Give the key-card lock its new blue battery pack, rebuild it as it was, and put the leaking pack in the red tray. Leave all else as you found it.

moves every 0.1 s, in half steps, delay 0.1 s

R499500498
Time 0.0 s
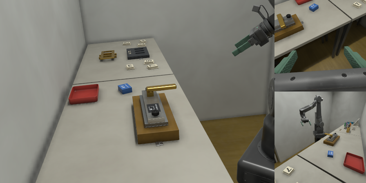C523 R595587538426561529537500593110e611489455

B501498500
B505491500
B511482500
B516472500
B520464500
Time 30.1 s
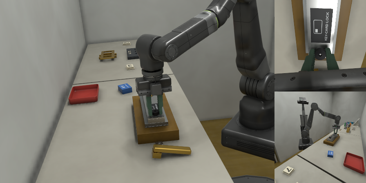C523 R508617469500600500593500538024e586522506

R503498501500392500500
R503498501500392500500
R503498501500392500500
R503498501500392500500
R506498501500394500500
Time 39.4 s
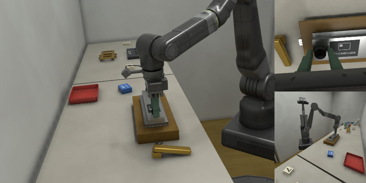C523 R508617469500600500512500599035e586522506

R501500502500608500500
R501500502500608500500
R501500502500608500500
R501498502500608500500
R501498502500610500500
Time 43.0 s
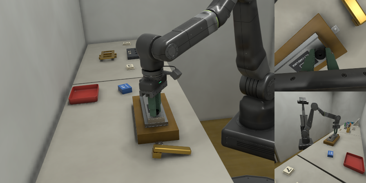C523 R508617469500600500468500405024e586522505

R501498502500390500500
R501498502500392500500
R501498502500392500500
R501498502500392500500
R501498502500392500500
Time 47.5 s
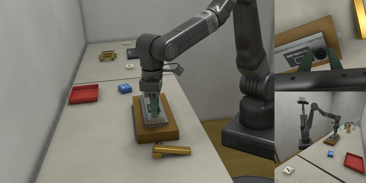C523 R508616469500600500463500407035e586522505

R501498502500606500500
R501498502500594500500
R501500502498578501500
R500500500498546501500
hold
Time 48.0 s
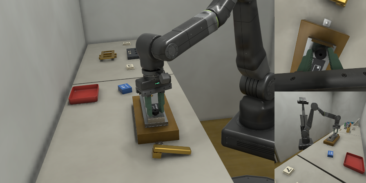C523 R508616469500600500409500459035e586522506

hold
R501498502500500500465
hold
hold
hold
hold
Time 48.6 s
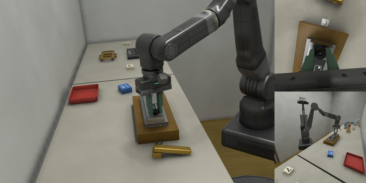C523 R508616469500600500408500460024e586522506

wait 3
R502500503500466500500
R502498503500432500500
R502498503500410500500
R503498501500398500500
R503498501500392500500
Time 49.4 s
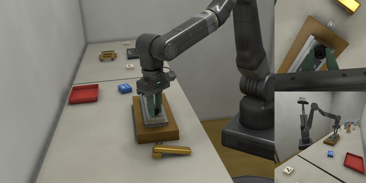C523 R508616469500600500441500419024e586522506

R501496502500390500500
R501496502500392500500
R501496502500392500500
R501494502500390500500
R503494501500390500500
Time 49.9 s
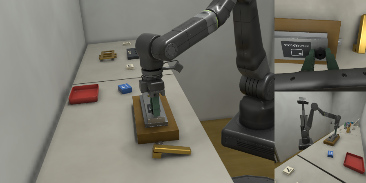C523 R508616469500600500540500408024e586522505

R503494501500390500500
R503494501500390500500
R503494501500392500500
R503492501500392500500
R503492501500390500500
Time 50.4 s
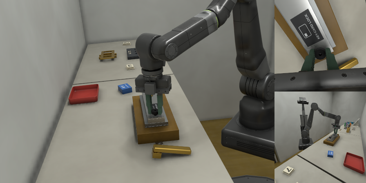C523 R508616469500600500599500487024e586522505

R503494501500390500500
R503494501500392500500
R503494501500392500500
R503494501499390498500
R503494501499392498500
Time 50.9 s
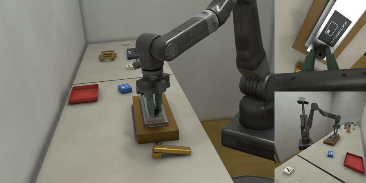C523 R508616469500600500561500579024e586522505

R503494501500404500500
R503494501500422500500
R503498501500456500500
R503500501500486500500
hold
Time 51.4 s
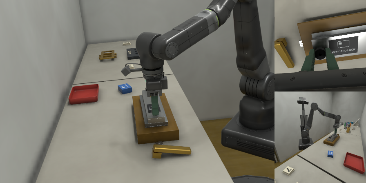C523 R508616469500600500498500600024e586522506

hold
R502490503499500498500
R500478500499504498500
R486466490500524500500
R470464479500548500500
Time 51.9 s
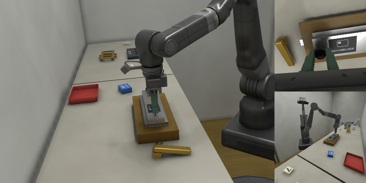C523 R507611468500600500506500600024e586522506

R453486468500576500500
R443512463500598500500
R442528461500606500500
R445536462501610502500
R448542464499610503500
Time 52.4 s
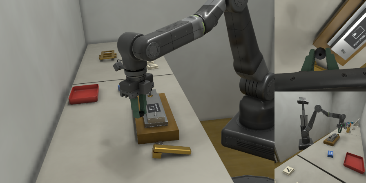C523 R492615458501600501581499558024e573531496

R452546466499610503500
R457552470500610500500
R461558473500606500500
R471558481498586501500
R484554489498562501500
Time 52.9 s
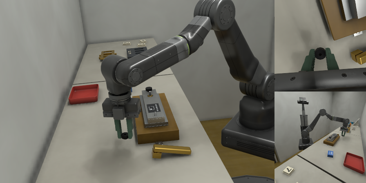C523 R481630450501600500594500466024e561542487

R492538495498534501500
R500522500
R503510501
R503504501
R501502502
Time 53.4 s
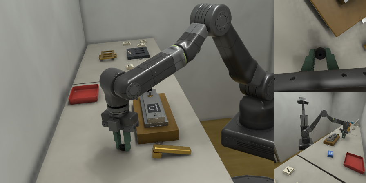C523 R480636449500600500588500452024e558544486

hold
hold
R501502502500500500517
hold
hold
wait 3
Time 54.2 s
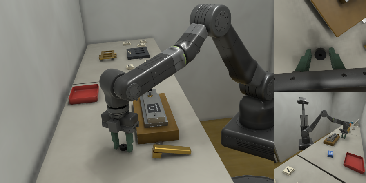C523 R480637449500600500588500452041e558545486

R501490502
R501476502
R504460509500512500500
R511448524500534500500
R515446542500562500500
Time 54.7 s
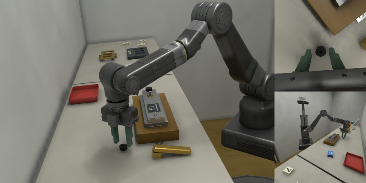C523 R481629452500600500581500442041e561541488

R521450558500590500500
R523456566500604500500
R525462569502608499500
R525466572502610499500
R526468574500610500500
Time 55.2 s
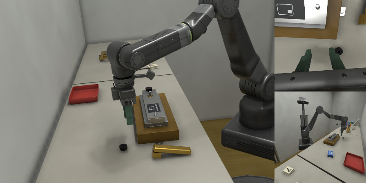C523 R487618469500600500499500400041e570531500

R526470574500608500500
R526472574500608500500
R526474574500610500500
R527476575500610500500
R525480576500608500500
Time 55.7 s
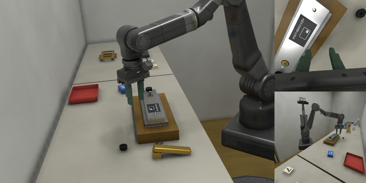C523 R493610490500600500413500450041e579524511

R526482578502608499500
R528486577502610499500
R528488577500610500500
R526492578500608500500
R526500578500608500500
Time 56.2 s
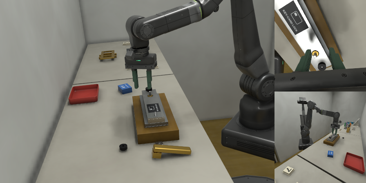C523 R501607511500600499413500550041e588519520

R525514569500596500500
R521530555502574499500
R513536535502548499500
R506534513
R502526503
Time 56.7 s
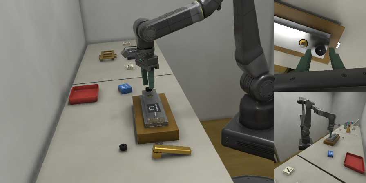C523 R505615523500600500456500590041e589519524

R503518501
R503508501501500502460
hold
hold
hold
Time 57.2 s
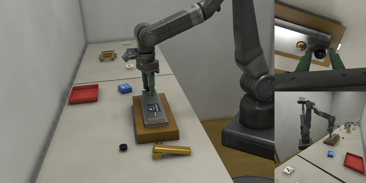C523 R505617523500600500456500590040e589519523

hold
hold
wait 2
R501500502500468500500
R500500500500436500500
R500500500500414500500
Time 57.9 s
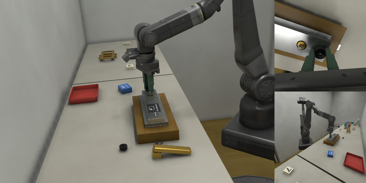C523 R505617523500600500442500581024e589519523

R500500500500400500500
R502500499500394500500
R502500499500394500500
R502500499500394500500
R502500499500394500500
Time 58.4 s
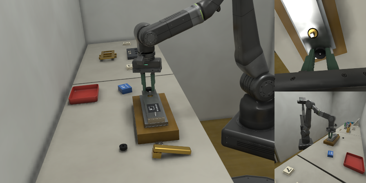C523 R505617523500600500400500499024e589519523

R503500501500394500500
R504500500500394500500
R504500500500394500500
R504500500500394500500
R504500500500394500500
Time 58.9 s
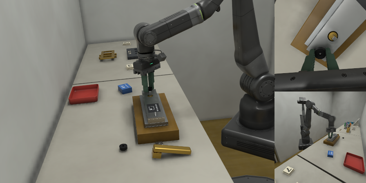C523 R504617523500600500447500415024e588519523

R504500500500394500500
R506500501500394500500
R506500501500394500500
R506500501500394500500
R506500501500394500500
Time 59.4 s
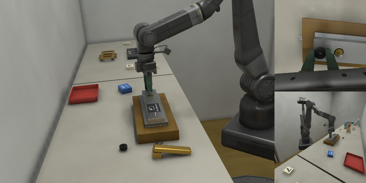C523 R504617523500600500544500410024e588519523

R504500502500394500500
R504500502500394500500
R504500502500394500500
R504500502500394500500
R504500502500394500500
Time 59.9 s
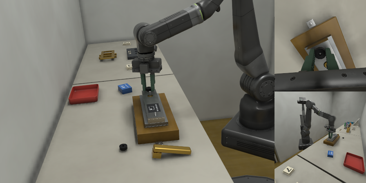C523 R505617523500600500599500489024e588519523

R502500503500394500500
R502500503500394500500
R502500503500394500500
R502500503500394500500
R502500503500398500500
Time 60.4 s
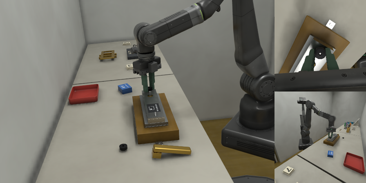C523 R505617523500600500562500578024e589519523

R502500503500408500500
R501500502500424500511
R501500502500456500500
hold
R501500502500498500500
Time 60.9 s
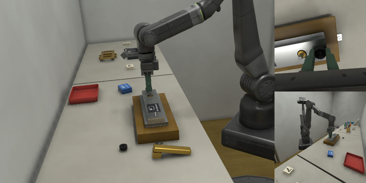C523 R505617523500600500502500600025e589519523

hold
hold
R501498502500506500500
R501498502500532500500
R503498501500562500500
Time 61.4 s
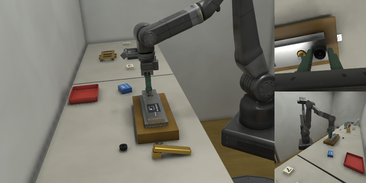C523 R505617523500600500512500599035e588519523

R503498501500586500500
R503498501500602500500
R501500502501608502500
R501500502501608502500
R502498499500606500500
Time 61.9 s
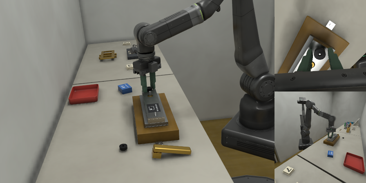C523 R505617523500600500587500549035e589519523

R503498501500606500500
R501500502500608500500
R501500502500608500500
R503498501500608500500
R503498501500608500500
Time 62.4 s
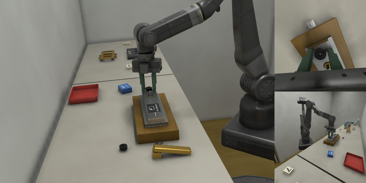C523 R505617523500600500587500451035e588519523

R503498501500608500500
R500500500500608500500
R500500500500606500500
R503498501500606500500
R503498501500608500500
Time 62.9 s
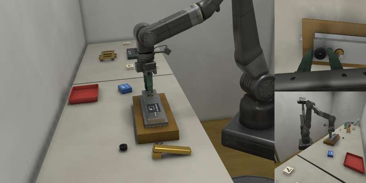C523 R505617523501600500504500400035e588519523

R503498501500608500500
R501500502501608502500
R501500502501608502500
R503498501500608500500
R503498501498608501500
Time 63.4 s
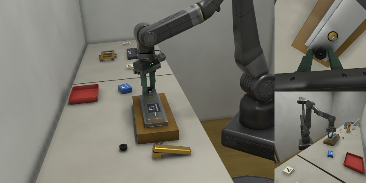C523 R505617523500600500416500445035e588519523

R501498502498608501500
R501498502500606500500
R500500500500606500500
R502500499500606500500
R503498501500594500500
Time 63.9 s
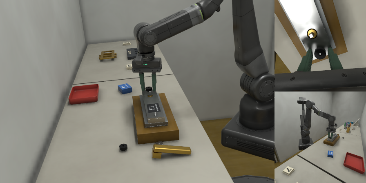C523 R505617523500600500409500542035e588519523

R503498501500576500500
R501498502500544500500
R501500502
R501500502500502500500
R503498501500500500465
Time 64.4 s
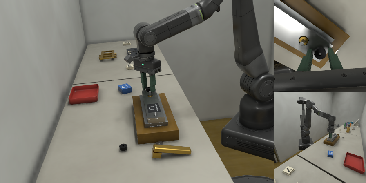C523 R505617523500600500431500572035e588519523

R503498501
hold
hold
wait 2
R503500501500468500500
R503500501500434500500
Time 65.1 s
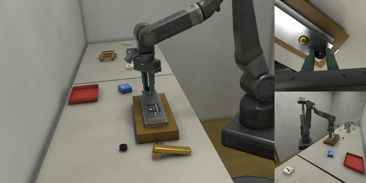C523 R505617523500600500428500570024e588519523

R503500501500412500500
R503500501500400500500
R503500501500394500500
R503500501498392501500
R503500501498392501500
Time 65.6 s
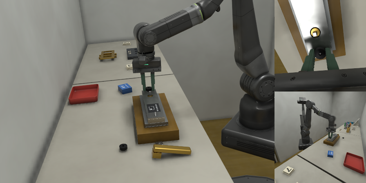C523 R505617523500600500401500487024e588519523

R503500501500392500500
R503500501500392500500
R504500500500392500500
R504500500500392500500
R504500500500392500500
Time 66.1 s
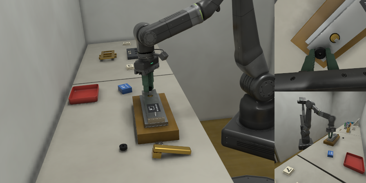C523 R504617523500600500460500409024e588519523

R506500501500392500500
R504500502500392500500
R504500502500392500500
R504500502500392500500
R504500502500394500500
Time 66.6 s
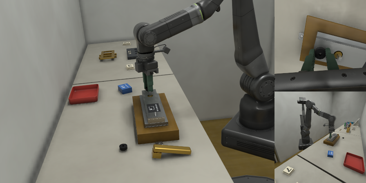C523 R504617523500600500558500418024e588519523

R504500502500394500500
R504500502500392500500
R504500502500392500500
R504500502500392500500
R504500502500392500500
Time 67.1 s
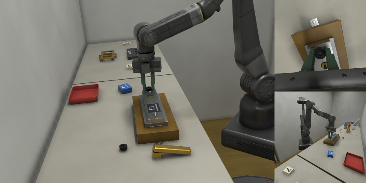C523 R505617523500600500600500506024e589519523

R502500503500392500500
R502500503500392500500
R502500503500392500500
R502500503500394500500
R501500502500406500500
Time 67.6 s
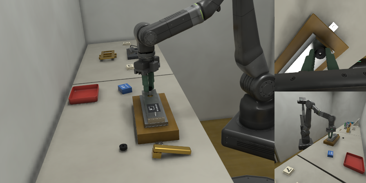C523 R505617523500600500546500589024e589519523

R501500502500424500511
R501500502500456500500
hold
R501500502500498500500
R503498501500504500500
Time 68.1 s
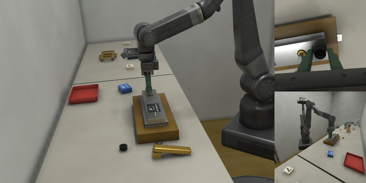C523 R505617523500600500502500600035e589519523

R503498501500532500500
R501498502500564500500
R501498502500586500500
R503498501500600500500
R503500501500606500500
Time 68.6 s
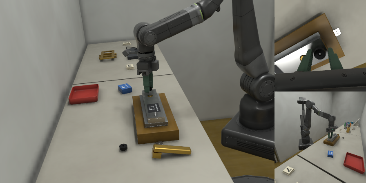C523 R505617523500600500551500586035e589519523

R501500502500608500500
R500498500500608500500
R502498499500608500500
R503500501500608500500
R501500502500608500500
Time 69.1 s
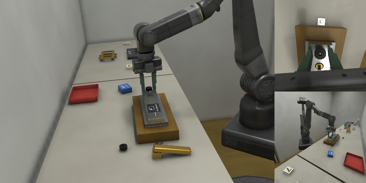C523 R505617523500600500600500500035e589519523

R501498502500608500500
R503498501500608500500
R503498501500606500500
R503498501500606500500
R501500502500608500500
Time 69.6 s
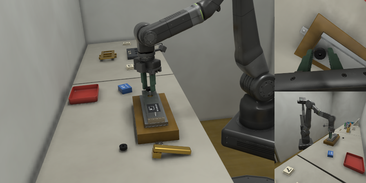C523 R505617523500600500553500415035e589519523

R501500502500608500500
R501498502500608500500
R503498501500608500500
R503500501500608500500
R503500501500608500500
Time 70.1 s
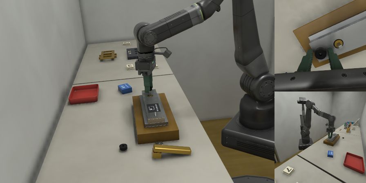C523 R505617523500600500454500411035e589519523

R500498500500606500500
R500498500500606500500
R503500501498608501500
R503500501498608501500
R501498502500608500500
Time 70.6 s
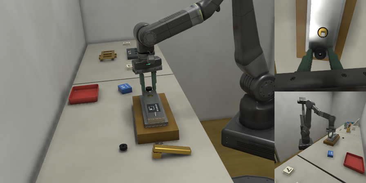C523 R505617523500600500400500493035e589519524

R501498502500606500500
R503498501500594500500
R503498501500576500500
R501498502500544500500
hold
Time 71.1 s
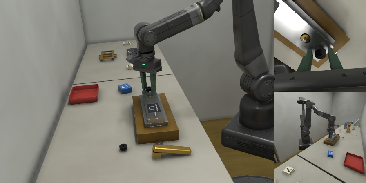C523 R505617523500600500429500570035e589519524

hold
R502500499501500502465
hold
R503498501500500500500
hold
